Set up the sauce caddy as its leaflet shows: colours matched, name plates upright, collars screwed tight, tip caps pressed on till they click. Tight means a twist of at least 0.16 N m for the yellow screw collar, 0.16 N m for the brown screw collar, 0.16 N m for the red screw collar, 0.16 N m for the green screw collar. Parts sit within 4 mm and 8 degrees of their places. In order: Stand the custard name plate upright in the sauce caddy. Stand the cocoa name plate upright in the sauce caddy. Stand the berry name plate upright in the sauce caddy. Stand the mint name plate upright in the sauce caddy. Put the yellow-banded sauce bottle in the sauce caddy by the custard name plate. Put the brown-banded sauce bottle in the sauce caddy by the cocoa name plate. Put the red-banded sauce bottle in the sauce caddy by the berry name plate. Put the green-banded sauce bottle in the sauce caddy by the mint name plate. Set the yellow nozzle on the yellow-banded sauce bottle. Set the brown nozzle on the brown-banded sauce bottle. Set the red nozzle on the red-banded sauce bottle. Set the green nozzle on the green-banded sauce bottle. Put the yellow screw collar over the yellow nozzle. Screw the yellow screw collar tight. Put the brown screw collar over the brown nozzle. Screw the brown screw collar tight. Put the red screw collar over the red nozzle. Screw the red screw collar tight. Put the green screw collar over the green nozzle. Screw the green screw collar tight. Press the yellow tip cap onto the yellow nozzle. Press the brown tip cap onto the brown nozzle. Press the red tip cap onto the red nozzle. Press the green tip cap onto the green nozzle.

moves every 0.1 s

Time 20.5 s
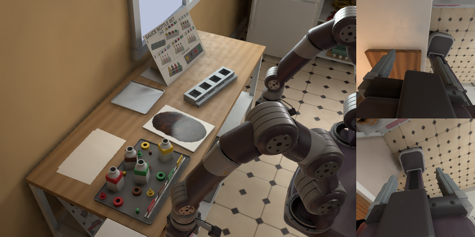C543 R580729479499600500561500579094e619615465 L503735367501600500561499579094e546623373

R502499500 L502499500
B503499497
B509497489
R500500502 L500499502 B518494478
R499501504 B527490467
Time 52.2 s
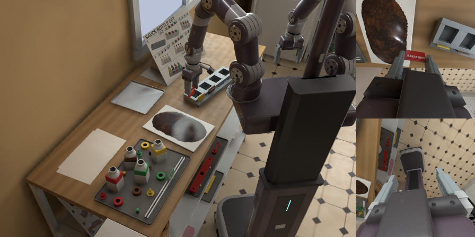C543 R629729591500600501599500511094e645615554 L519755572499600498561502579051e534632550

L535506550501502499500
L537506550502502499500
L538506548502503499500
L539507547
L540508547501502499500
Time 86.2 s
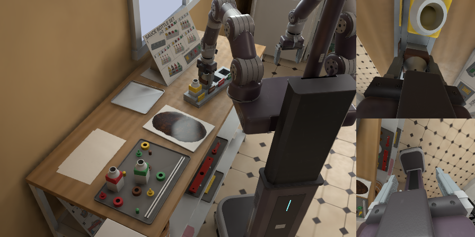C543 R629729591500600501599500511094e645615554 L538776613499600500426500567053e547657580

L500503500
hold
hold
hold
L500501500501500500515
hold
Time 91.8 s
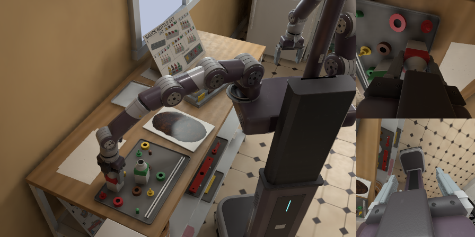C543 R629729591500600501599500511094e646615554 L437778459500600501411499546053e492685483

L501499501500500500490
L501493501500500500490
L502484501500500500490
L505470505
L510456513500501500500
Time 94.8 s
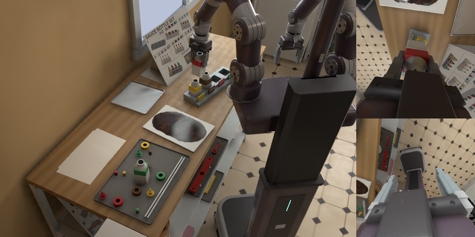C543 R629729591500600501599500511094e645615554 L528731592498600499422499563053e548622548

L535508552502502499500
L535512551501502499500
L535517550501502499500
L532525547502503499500
L529532543
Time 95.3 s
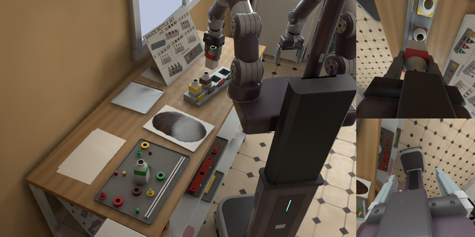C543 R629729591500600501599500511094e645615554 L546742619499600499425500566053e554634568

L524541535501502500500
L517549525
L510546515502501500500
L505535506
L502520501
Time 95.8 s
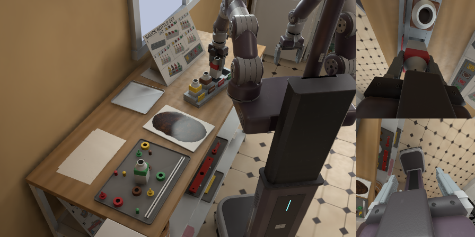C543 R629729592500600501599500511094e645615554 L553764629499600499426500567053e558654582

L501508499
hold
hold
L500504500
L500508500499501499500
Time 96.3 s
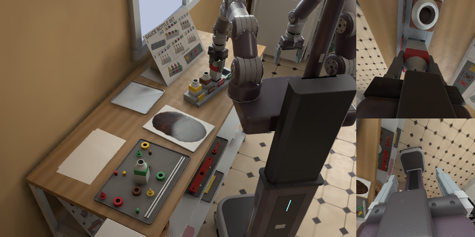C543 R629729591500600501599500511094e645615554 L553767629499600500426500568053e558656583

L500507500
L500506500
L500509499
L500512499
L500512499
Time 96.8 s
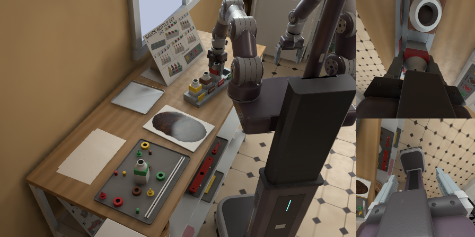C543 R629729591500600501599500511094e645615554 L553773629500600499427501568053e557661585

L500511499
L500509499
L500506500501500501500
hold
L500502500
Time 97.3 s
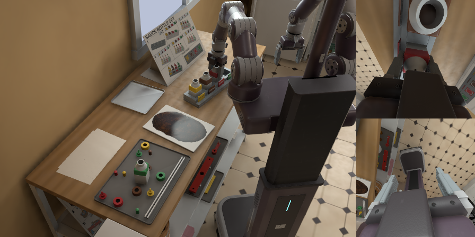C543 R629729591500600501599500511094e645615554 L553776629499600500427500568053e557664586

hold
hold
L500502500500500500515
hold
L500501499
hold
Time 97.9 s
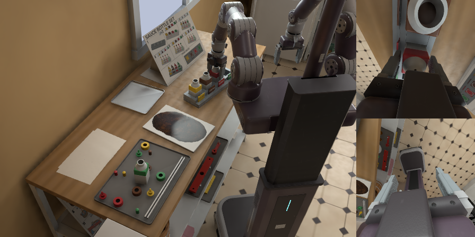C543 R629729592500600501599500511094e645615554 L553777629499600499427500568068e557664586

L501493498
L501485498
L499475496
L496468492500499500500
L489466481500497500500
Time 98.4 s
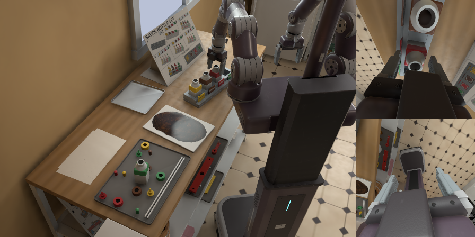C543 R629729591500600501599500511094e645615554 L552767628499600500426500567068e557656583

L480469464500496500500
L473475452500496500500
L470481446499495500500
L469486445499494500500
L469490446499495500500
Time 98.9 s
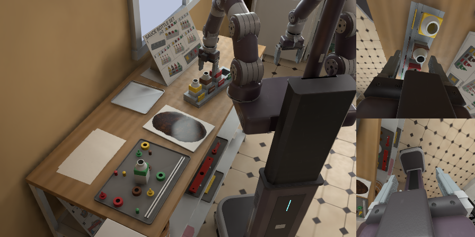C543 R629729591500600501599500511094e645615554 L537754603500600501421499561068e548638567

L469493445499495500500
Re500500500 L470495444498495501500e479485474
L470496444498495501500
L470497444499494501500
L470497443499494501500
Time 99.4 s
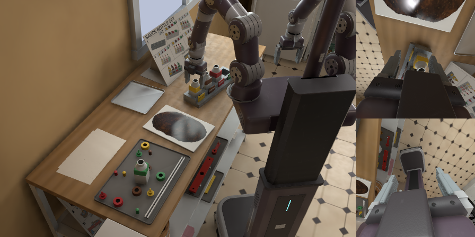C543 R629729591500600501599500511094e645615554 L519752574500600501415499552068e537630551

L470498443499495500500
L471498444499495500500
L471499443498495501500
L471499443498495501500
L472499443499495501500
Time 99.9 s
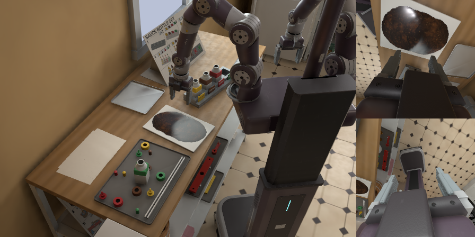C543 R629729591500600501599500511094e645615554 L503751544501600501410500544068e525628532

L472499442499495501500
L472500442498494501500
L473500442498494501500
L473500442498495500500
L473500442498495500500
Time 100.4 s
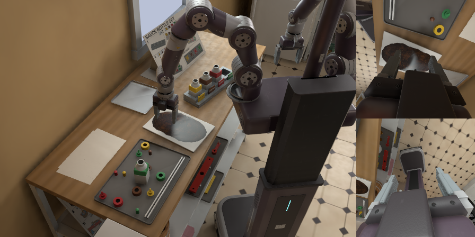C543 R629729591500600501599500511094e645615554 L486752513501600502406500535068e517631513

L473501442499495501500
L473502442499495501500
L474503442498494501500
L474504443498494501500
L474506444498495500500
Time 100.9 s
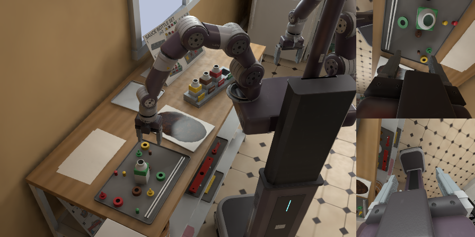C543 R629729591500600501599500511094e645615554 L471753483500600502403500525068e510639495

L479510453498496500500
L487513470499497501500
L494510484
L498504494
hold
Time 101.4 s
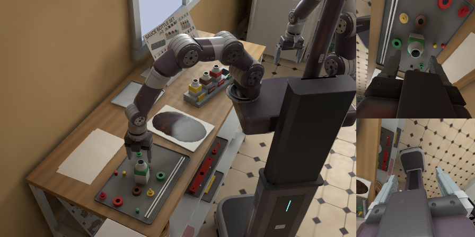C543 R629728591500600501599500511094e646615554 L464759468500600501402500521068e505648487

hold
hold
L500509500499499500500
L500520500
L500529500
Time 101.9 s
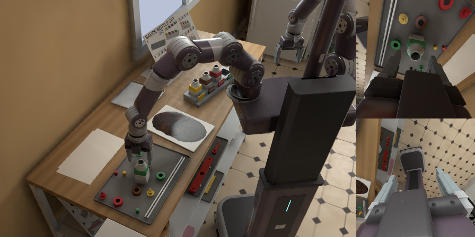C543 R629729591500600501599500511094e645615554 L464763468500600500402500520068e504651486

L501533500
L501531500
L501524500
L501513501
L501504501500500501460
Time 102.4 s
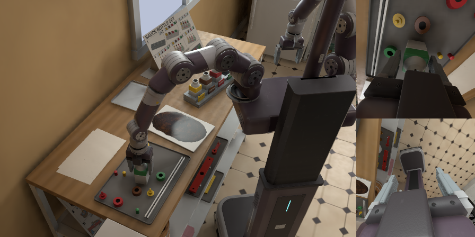C543 R629728591500600501599500511094e646615554 L463778468500600500402500520068e500662484

L501500501500500501460
L502499500500500500460
L501499500500500500490
L500497500500500500490
L501490501500500500490
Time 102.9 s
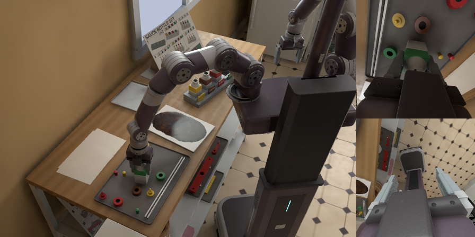C543 R629729591500600501599500511094e645615554 L464778468500600500402500520053e500662484

L503480504
L508467514500502500500
L513460526500503500500
L518461538500503499500
L522468547501504499500
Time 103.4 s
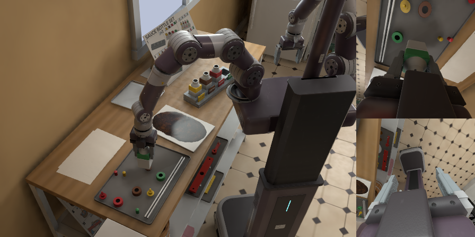C543 R629729591500600501599500511094e645615554 L469761478499600499403499524053e506645493

L525474550501504499500
L526477551501504499500
L526480552502505499500
L527482553502505499500
L528484553501504499500
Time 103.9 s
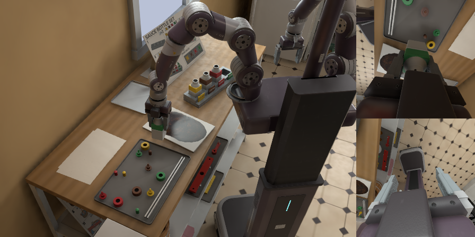C543 R629729591500600501599500511094e645615554 L482749506499600500405499532053e517630510

L528485554501504499500
L528486554501505499500
L528488553501504499500
L529489553501504499500
L529489553502505499500
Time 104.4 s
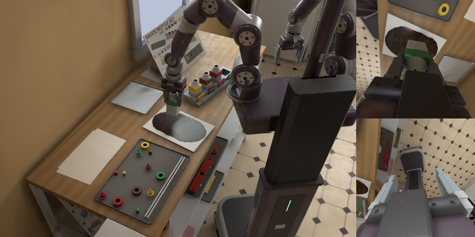C543 R629729591500600501599500511094e645615554 L498742535499600498408500539053e530623526

L530489553502505499500
L531490553501504499500
L530490552501504499500
L531491553502504499500
L532492552502504499500
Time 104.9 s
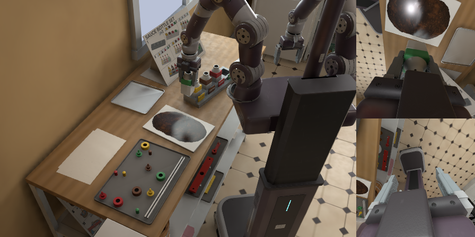C543 R629729591500600501599500511094e645615554 L514737564499600499411500547053e541620538

L532492552501505499500
L532493552501505498500
L532494552501504498500
L533496552501504499500
L533498552502504499500
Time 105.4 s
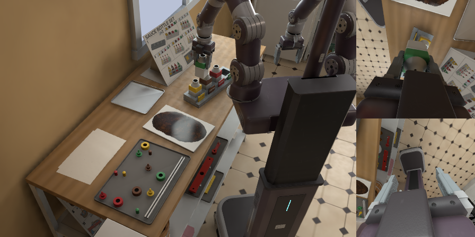C543 R629729591500600501599500511094e645615554 L532734592499600498416500554053e549623551

L534499551501504499500
L534501551501505499500
L534505550501505499500
L534508550501504499500
L533512550501504500500
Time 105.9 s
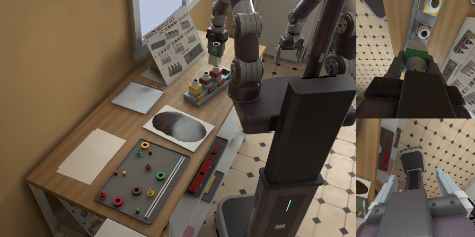C543 R629729591500600501599500511094e645615554 L550736620500600498420501560053e557632568

L533518548501504500500
L531527544502504500500
L527535539502504500500
L520544529502504499500
L513549519502503499500
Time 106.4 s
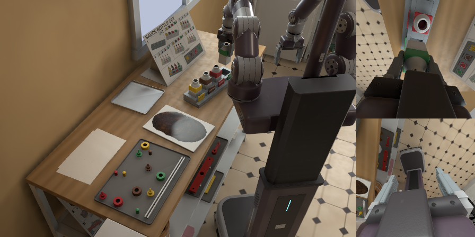C543 R629729591500600501599500511094e645615554 L565753642499600498425501566053e565655586

L507540509
L503527503501501500500
L501513500
L500503499
hold
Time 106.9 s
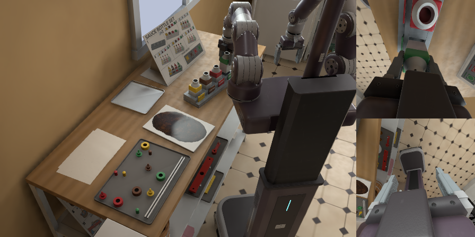C543 R629729591500600501599500511094e645615553 L567766645500600499426500568053e566666590

hold
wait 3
L499499498
hold
hold
hold
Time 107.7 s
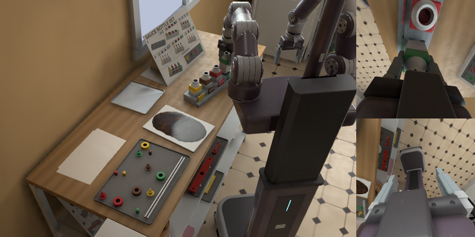C543 R629729591500600501599500511094e645615554 L567766645500600499426500568053e566666590

L500503499
L500506499
L500507499
L500506499
L500508499
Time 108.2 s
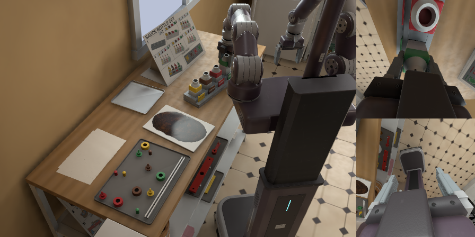C543 R629729591500600501599500511094e645615554 L567769645500600499426500568053e566668590

L500511499
L500512499
L500512499
L500509499
L500506499
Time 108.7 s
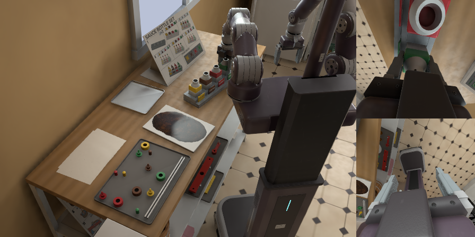C543 R629729591500600501599500511094e645615554 L567776645500600499426500568053e566674591

hold
hold
hold
L500501499500500500515
hold
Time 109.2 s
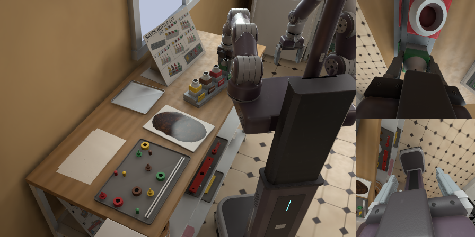C543 R629729591500600501599500511094e645615554 L567776644499600499426500568068e566674591

hold
hold
L500497499
L500490498
L500480498
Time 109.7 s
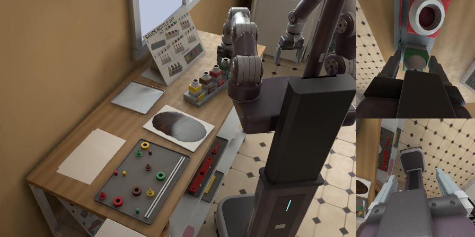C543 R629729591500600501599500511094e645615554 L567774644499600499426500568068e566673591

L499471496
L495465491499501500500
L485463479499502500500
L474464466500502500464
L467473456500502500500
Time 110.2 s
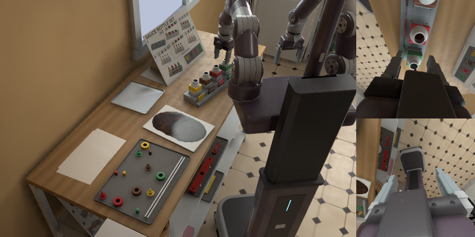C543 R629729591500600501599500511094e645615554 L558756634500600500428499570045e562653584

L465483451499502500500
L465490449499503500500
L465494448499503500500
L465497447498502500500
L466500446498502501500
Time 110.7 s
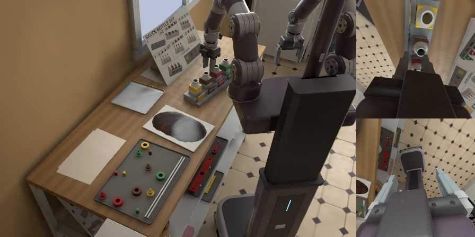C543 R629729591500600501599500511094e645615554 L538752606500600500432500573032e550638569

L467502446499503501500
L468503446499503500500
L469504445499502500500
L469505445499502501500
L470506445499503501500
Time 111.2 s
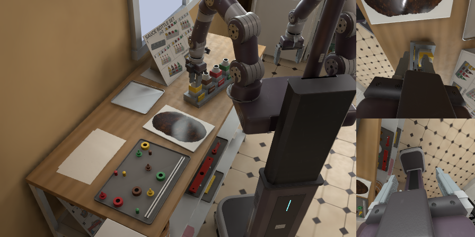C543 R629729591500600501599500511094e645615554 L520754577501600500435500576032e538633555

L471507444499503501500
L473507444499503501500
L474508443
L475508442499502500500
L476508442499503500500
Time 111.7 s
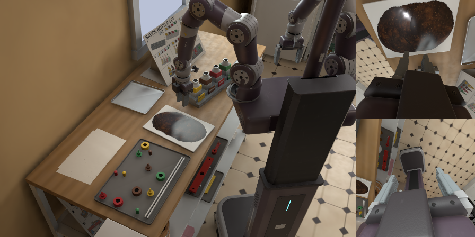C543 R629729591500600501599500511094e645615554 L505758548502600501440500580032e523634539

L477508442499503501500
L477509441499503501500
L478509441498502501500
L480509440498502501500
L480509440499503501500
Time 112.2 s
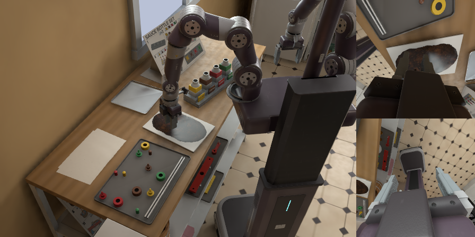C543 R629729591500600501599500511094e645615554 L492764517501600502444499583032e512638517

L481509440499503501500
L482509440
L483509440498502500500
L484509440498503500500
L485509440498503501500
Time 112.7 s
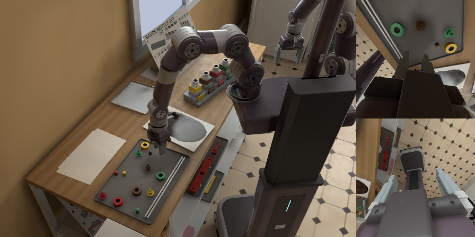C543 R629729591500600501599500511094e645615554 L481769485501600502448499585032e508646495

L486509439499502501500
L487509440499502501500
L487510441498503501500
L489511444498503500500
L493510459
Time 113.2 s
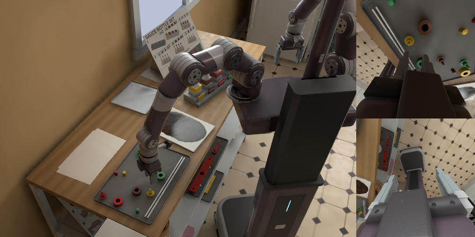C543 R629728591500600501599500511094e645615554 L474775454501600502452499588032e507659476

L496509474
L498505488
L500501498498501500500
hold
L501500501
